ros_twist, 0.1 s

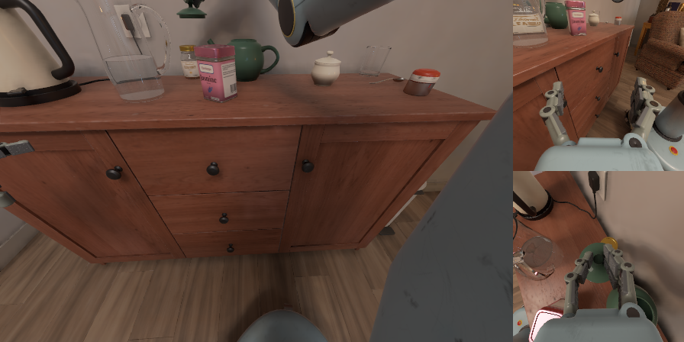R 732 -444 1012, 68 25 -69, 34 -94 0, 19. L 549 27 793, -27 -95 -14, -96 27 0, 104. Camera 138 -63 960, 50 -56 -66, -75 -67 0

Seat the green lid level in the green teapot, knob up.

right_twist: {linear: {x: -0.159, y: -0.166, z: -0.010}, angular: {x: 0.00, y: 0.00, z: 0.00}}
right_gripper: {position: 0.000}
left_twist: {linear: {x: 0.000, y: 0.000, z: 0.000}, angular: {x: 0.00, y: 0.00, z: 0.00}}
left_gripper: {position: 0.104}
